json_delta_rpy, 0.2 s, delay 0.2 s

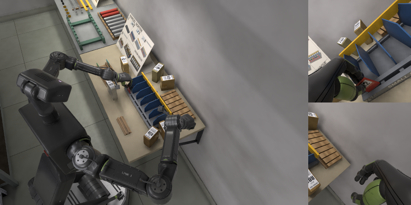R 521 -322 263, 2 1 -100, 100 1 2, 26, tips 15 26 125, 24 67 125, 6 67 125, -10 40 66, -22 39 59. L 565 225 82, 13 5 -99, -97 22 -11, 0, tips 15 -39 124, 24 -55 126, 6 -55 125, -10 -42 56, -22 -41 51. Base. Camera -17 -668 1326, 41 43 -81, 74 -67 1

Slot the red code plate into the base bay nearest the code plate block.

{"left": {"position": {"x": -2.2, "y": -6.9, "z": -10.6}, "rotation": {"roll": 5.7, "pitch": -2.4, "yaw": -0.2}}}
